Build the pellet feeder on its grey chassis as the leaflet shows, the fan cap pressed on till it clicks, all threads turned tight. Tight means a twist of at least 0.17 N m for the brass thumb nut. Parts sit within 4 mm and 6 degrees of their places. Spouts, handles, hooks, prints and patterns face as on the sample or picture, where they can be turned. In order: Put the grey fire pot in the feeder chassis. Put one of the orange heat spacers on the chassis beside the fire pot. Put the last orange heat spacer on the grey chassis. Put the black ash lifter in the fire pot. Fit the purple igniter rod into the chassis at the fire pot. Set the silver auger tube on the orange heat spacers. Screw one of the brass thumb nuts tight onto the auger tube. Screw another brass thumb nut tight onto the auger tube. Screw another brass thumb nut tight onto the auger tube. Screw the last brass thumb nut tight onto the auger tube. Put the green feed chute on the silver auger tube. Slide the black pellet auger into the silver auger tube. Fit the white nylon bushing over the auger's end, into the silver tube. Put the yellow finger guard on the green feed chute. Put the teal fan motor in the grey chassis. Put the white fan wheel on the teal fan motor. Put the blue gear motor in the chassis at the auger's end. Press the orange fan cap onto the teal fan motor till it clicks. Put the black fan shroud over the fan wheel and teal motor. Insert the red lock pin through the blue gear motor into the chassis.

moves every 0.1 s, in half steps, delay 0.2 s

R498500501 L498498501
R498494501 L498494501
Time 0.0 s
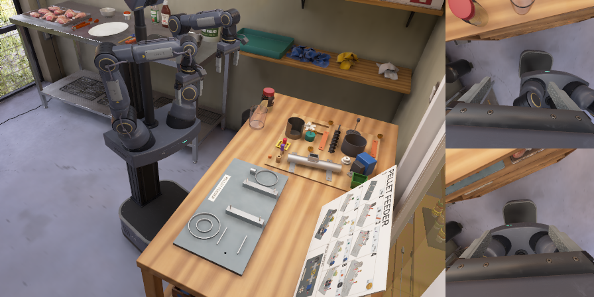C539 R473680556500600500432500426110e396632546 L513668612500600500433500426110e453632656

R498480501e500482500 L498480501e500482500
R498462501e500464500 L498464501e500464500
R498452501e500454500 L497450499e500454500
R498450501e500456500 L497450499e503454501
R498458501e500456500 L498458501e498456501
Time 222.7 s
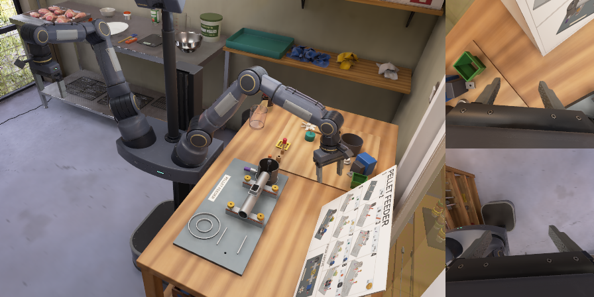C539 R339667535500600500410500544110e368629604 L612705468521597491410516459074e534633515

L597510530479432500500
L592510529479436500500
L574508525484448500500
L552504519487462501500
L526500510493480499500
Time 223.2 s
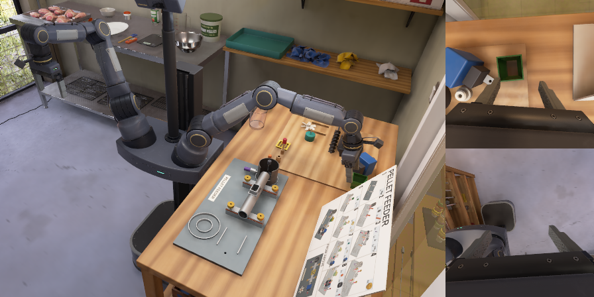C539 R339667535500600500410500544110e368629604 L637708476527596489449504414074e548647514

hold
hold
hold
hold
hold
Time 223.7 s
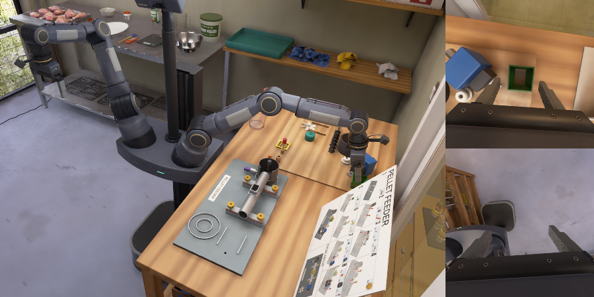C539 R339667535500600500410500544110e368629604 L642709477528595488461500408074e553653513

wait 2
L501512497
L503526494499498498500
L508534493
L507526496
L503516498
L500504500
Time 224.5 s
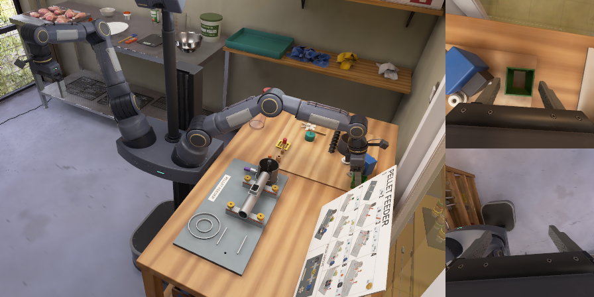C539 R339667535500600500410500544110e368629604 L644714476529595488461500408074e554654513

hold
hold
L498498501500500500460
L498498501500500500460
L498498501500500500460
L498498501500500500460
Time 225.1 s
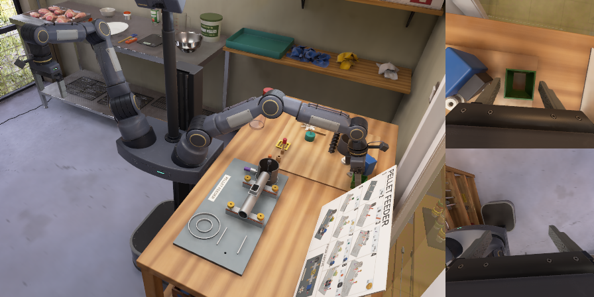C539 R339667535500600500410500544110e368629604 L644715476529595488461500408071e554655512

L498498501500500500490
L498498501500500500490
L498486501500500500490
L498464501
L480448497500494500500
L447446488500480504500
